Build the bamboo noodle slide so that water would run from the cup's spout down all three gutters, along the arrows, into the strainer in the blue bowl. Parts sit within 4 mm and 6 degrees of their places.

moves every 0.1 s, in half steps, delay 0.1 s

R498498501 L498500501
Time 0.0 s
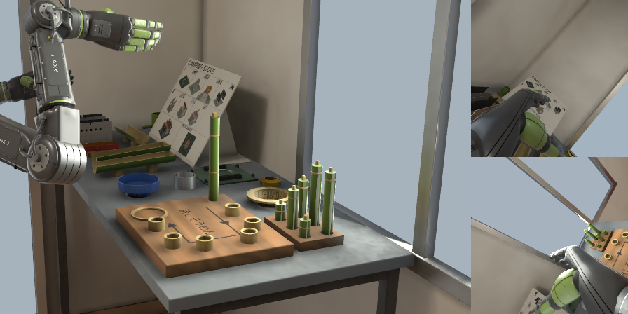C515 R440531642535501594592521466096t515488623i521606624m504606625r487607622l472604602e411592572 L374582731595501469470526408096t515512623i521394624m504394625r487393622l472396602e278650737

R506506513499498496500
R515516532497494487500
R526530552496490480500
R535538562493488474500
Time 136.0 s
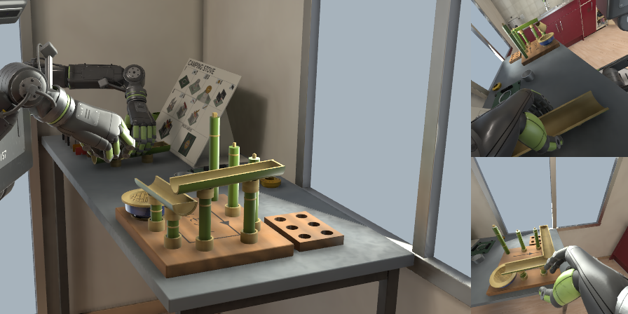C515 R437583556502576565600500497034t515522625i524571626m506571626r490540566l479539559e364597495 L424632746484598491452500588049t515488625i521423626m504424626r487425622l472425609e350584760

Lt500487498i500508499m500505499
Lt499489499r500502499
hold
hold
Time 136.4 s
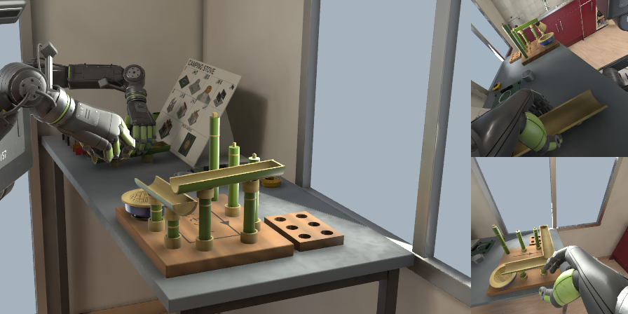C515 R437583556502576565600500497034t515522625i524571626m506571626r490540566l479539559e364597495 L424632746484598491452500588047t516486624i521424625m504425625r487425622l472425609e350584760

L500482494
L502462487
L504446470500496500500
L505438451500488500500
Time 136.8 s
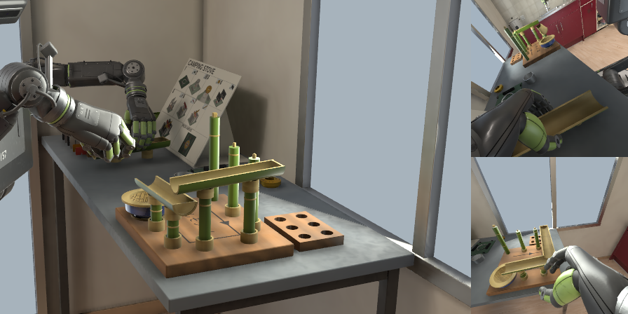C515 R437583556502576565600500497034t515522625i524571626m506571626r490540566l479539559e364597495 L424626744484598491451500587047t515487624i521424625m504425625r487425621l472425609e350584760

L508436433500482500500
L509438421500480500500
L508440414500478500500
L508440411500476500500
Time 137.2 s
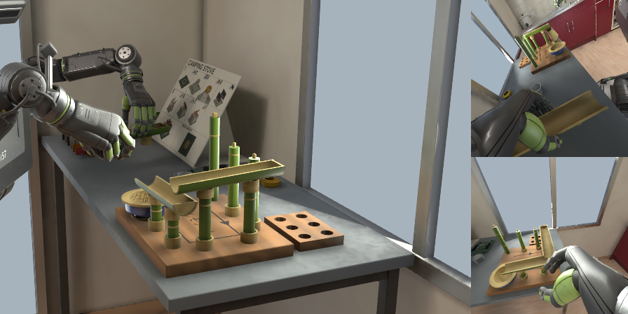C515 R437583556502576565600500497034t515522625i524571626m506571626r490540566l479539559e364597495 L425613728486598490440500580047t515487624i521424625m504425625r487425621l472425609e349583760

L509440413498476501500
L509442413498476501500
L509442413498476501500
L509442413500476500500
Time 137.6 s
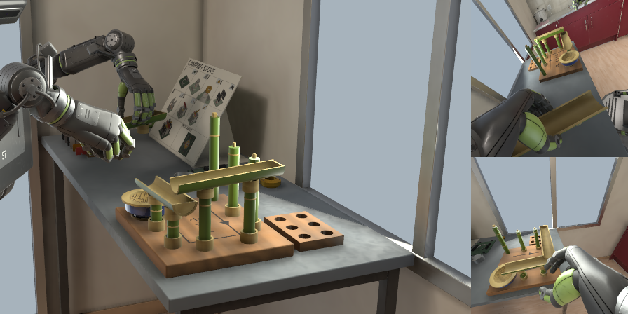C515 R437583556502576565600500497034t515522625i524571626m506571626r490540566l479539559e364597495 L427600709488598487427500568047t515487624i521424625m504425625r487425621l472425609e353582761

L508442411500476500500
L509442413498476501500
L509442413498476501500e603478485
L509442413500476500500e611462475
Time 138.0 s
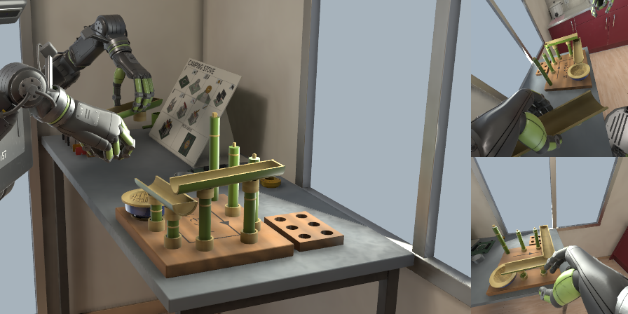C515 R437583556502576565600500497034t515522625i524571626m506571626r490540566l479539559e364597495 L429587689490598485416500554047t515487624i521424625m504425625r487425621l472425609e370580761

L512442413500476500500
L518448413500476500500
L532456414500474500500
L546464415498474501500
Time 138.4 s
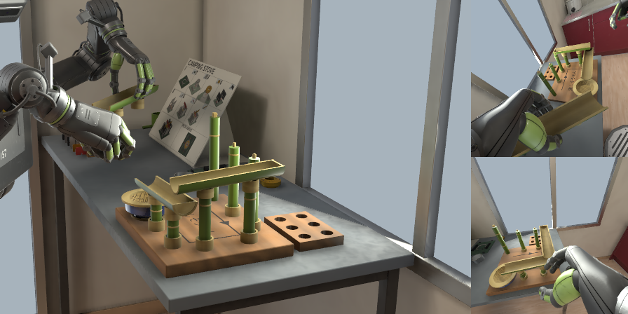C515 R438583556502576565600500497034t515522625i524571626m506571626r490540566l479539559e364597495 L432576670493598484408500538047t515487624i521424625m504425625r487425621l472425609e396570753

L560474419497474500500
L571486426499474498500e566456427
L577494433500474500500
L581498438499474498500
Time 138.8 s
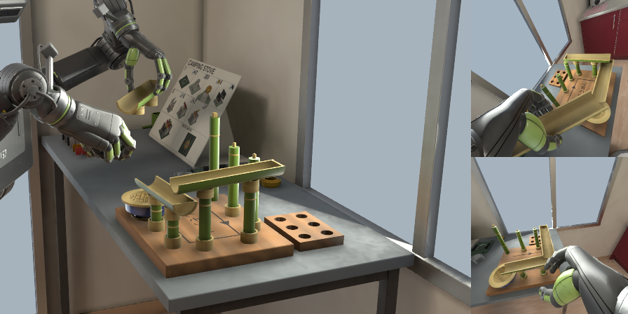C515 R438583556502576565600500497034t515522625i524571626m506571626r490540566l479539559e364597495 L447571652496598482402499519047t515487624i521424625m504425625r487425621l472425609e415559736

L582500439500474497500
L584500441500474497500
L584500441499474498500
L584500441499474498500
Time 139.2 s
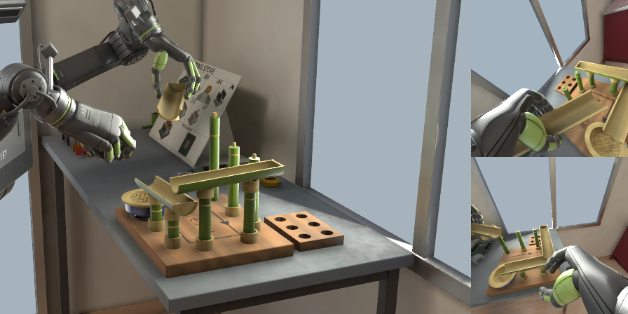C515 R438583556502576565600500497034t515522625i524571626m506571626r490540566l479539559e364597495 L465571638500598482400500500047t515487624i521424625m504425625r487425621l472425609e426554719

L584500441499474498500e528482413
L582500439499474498500e522482407
L582500439499474498500e519488399
L581500443499474498500e513494396
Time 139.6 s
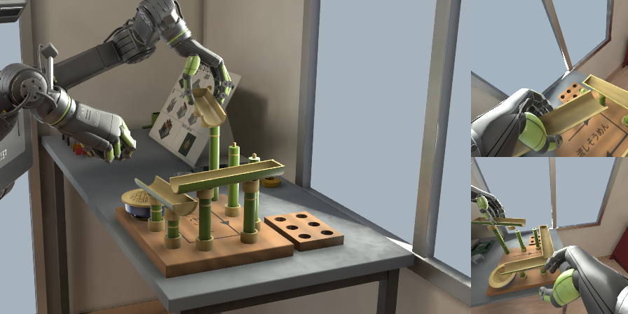C515 R438583556502576565600500497034t515522625i524571626m506571626r490540566l479539559e364597495 L484571624503598482402499480047t515487624i521424625m504425625r487425621l472425609e432550699

L576502447500476497500e506498394
L566508454500480497500e502502398
L549518468499484498500
L531528481499488498500
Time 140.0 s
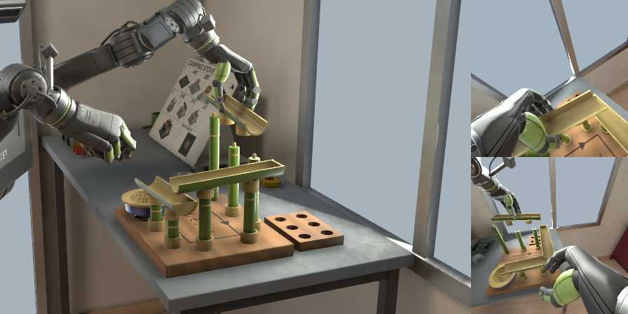C515 R438583555502576565600500497034t515522625i524571626m506571626r490540566l479539559e364597495 L499573612506598483407500464047t515487624i521424625m504425625r487425621l472425609e434550676

L515530495499492498500
L504524502t499487498m500503500r501500500
L498512504
L497506503
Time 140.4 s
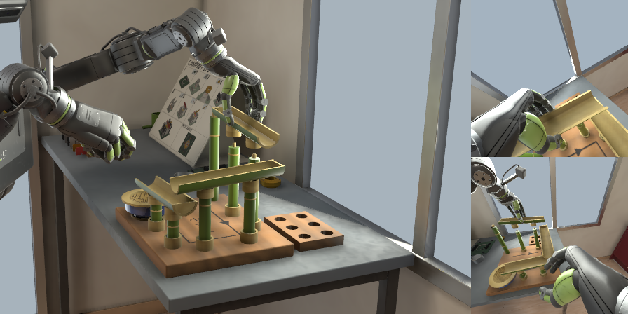C515 R438583556502576565600500497034t515522625i524571626m506571626r490540566l479539559e364597495 L503579611508598483409500459047t515486624i521424625m504425626r488425621l472425609e435553671

hold
hold
hold
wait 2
L497498505
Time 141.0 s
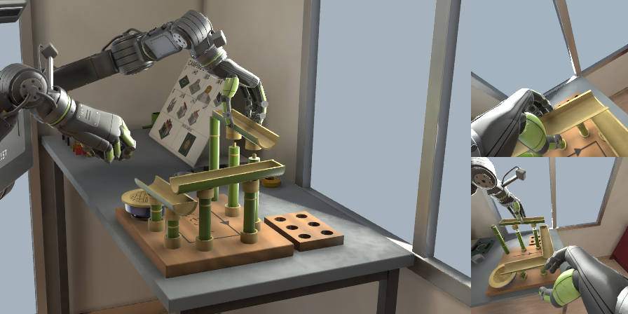C515 R438583556502576565600500497034t515522625i524571626m506571626r490540566l479539559e364597495 L502580610508598483409500459047t515486624i521424625m504425626r488424622l472425609e435553671

L495496507
hold
hold
hold
L503498500503498500500t501488499r499501500
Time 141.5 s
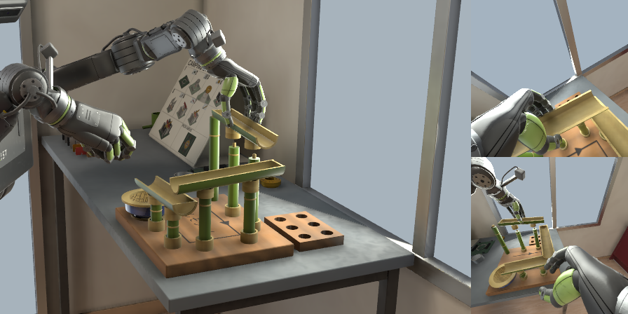C515 R438583556502576565600500497034t515522625i524571626m506571626r490540566l479539559e364597495 L502579611508598483409500459047t515486624i521424625m504425626r488424622l472425609e435553672

L504498499504496502500
L502504499
L497510500
L498514501
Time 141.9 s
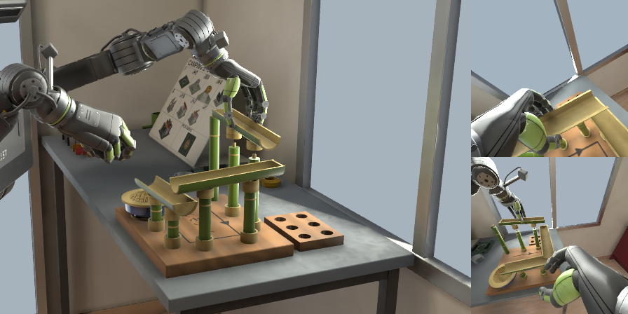C515 R438583555502576565600500497034t515522625i524571626m506571626r490540566l479539559e364597495 L503580610507599485409500458047t515486624i521424625m504425626r487424622l472425609e435553669

L500512503
L498510504
L497510503
hold
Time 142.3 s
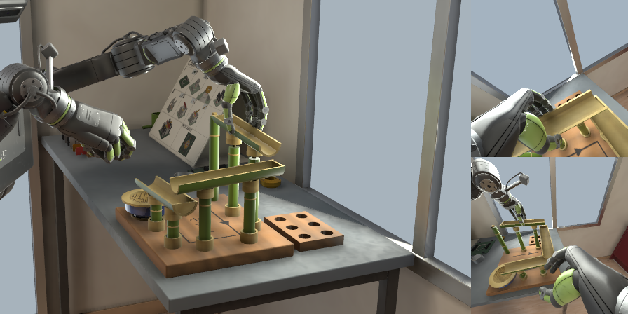C515 R438583556502576565600500497034t515522625i524571626m506571626r490540566l479539559e364597495 L503583610507599485409500458047t515486624i521424625m504425626r487424622l472425609e436555670

L498502501
hold
L497498503
hold
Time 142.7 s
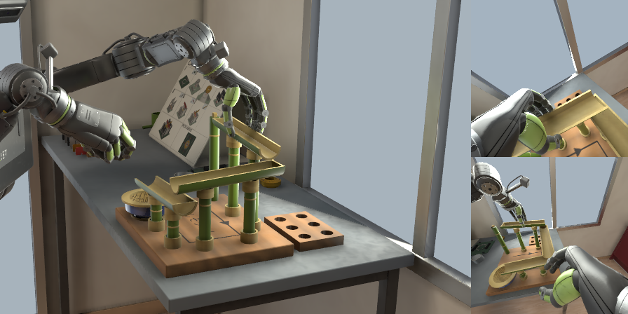C515 R438583556502576565600500497034t515522625i524571626m506571626r490540566l479539559e364597495 L503585610507599485409500458047t515486624i521424625m504425626r487424622l472425609e436556670

hold
Lt500491499i500505499m500503499
Lt500497500i500502500m500501500
Lt500501500i500499500m500499500r500499500l500499500
Lt500503500i500497500m500497500r500496500l500496500
Lt500505500i500495500m500494500r500494500l500494500
Lt500509500i500490500m500489500r500490500l500487500
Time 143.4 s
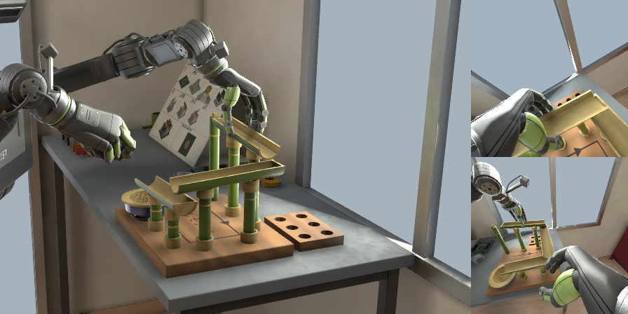C515 R438583556502576565600500497034t515522625i524571626m506571626r490540566l479539559e364597495 L503584610507599485409500458051t515488624i521422626m504423626r487423622l472424609e436556670

Lt500504500i500492500m500491500
Lm500495499
Li500499500
Lt500499500
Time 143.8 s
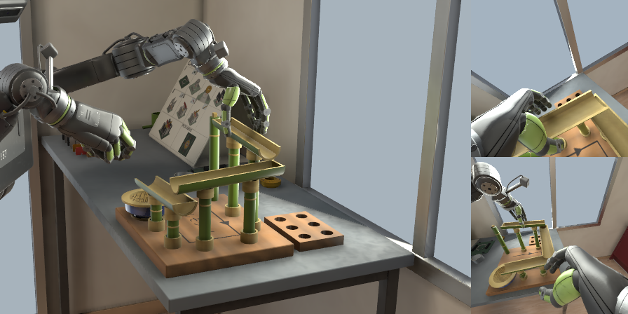C515 R438583556502576565600500497034t515522625i524571626m506571626r490540566l479539559e364597495 L503584610507599485409500458066t515494624i521413626m504413625r487413622l472411609e436556670

L498494501
L498478501
L497458503
L495438510
L493428519500498500500
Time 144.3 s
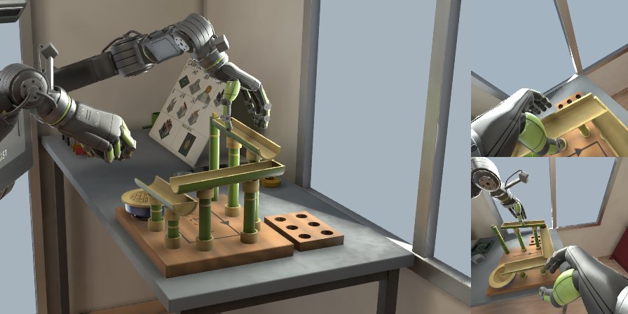C515 R438583556502576565600500497034t515522625i524571626m506571626r490540566l479539559e364597495 L503580610507599485409500458065t515493624i521413626m504413625r487413622l472411609e435554669

L481446551e491468539
L470474584500496500500e500480592
L466490604e502494612
L466494604500496500500e497500606
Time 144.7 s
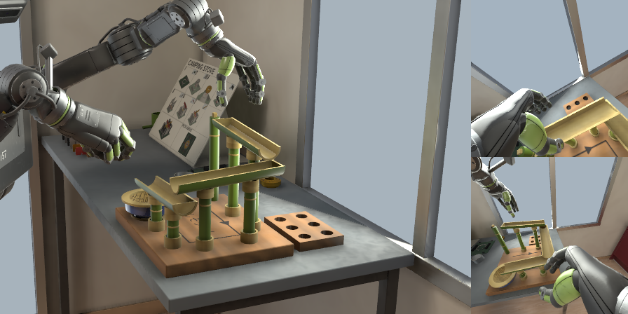C515 R438583555502576565600500497034t515522625i524571626m506571626r490540566l479539559e364597495 L499569620508599485410500456065t515493624i521413626m504413625r487413622l472411609e433548678

L466496601500496500500e490506601
L463496598501496502500e483506594
L464496600500496503500e477504589
L466494601498496501500
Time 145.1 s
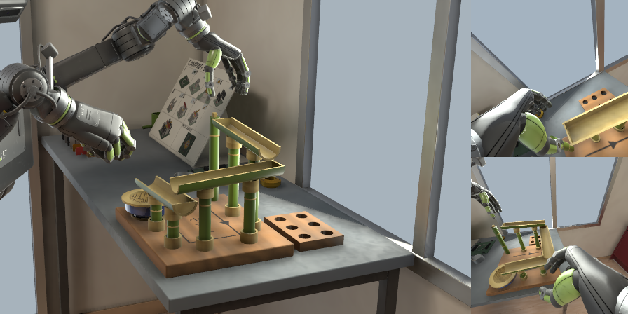C515 R438583556502576565600500497034t515522625i524571626m506571626r490540566l479539559e364597495 L492568643509599485412501453065t515493624i521413626m504413625r487413622l472411609e431549701

L464494602501496502500
L464496600501496502500
L466496598501496502500
L464494600501496502500
